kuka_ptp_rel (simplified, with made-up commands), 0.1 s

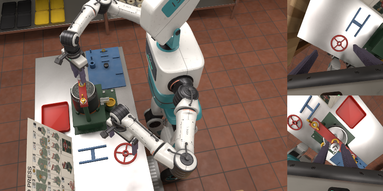R joints 116 13 -98 75 115 -95 28, 487 -37 311, 0 0 -100, 55 -83 0, 42. L joints 104 74 -92 128 100 -96 -87, 340 300 205, 0 0 -100, 62 -79 0, 128. Torso joints 388. Base. Camera 388 879 1409, -13 -56 -82, -98 22 1

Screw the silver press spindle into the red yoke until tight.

R: PTP_REL {A1 -1.10, A2 0.03, A3 1.69, A4 -0.23, A5 -1.32, A6 -1.09, A7 -11.00}
